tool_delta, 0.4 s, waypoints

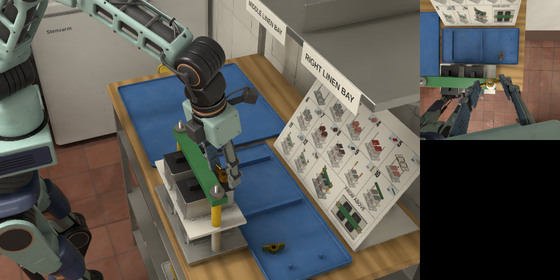R 28 708 762, 16 98 13, 62 0 -79, 53. Base. Camera 970, 0 64 77, 100 0 0

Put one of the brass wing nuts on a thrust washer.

R489498499500500499492 B500500500
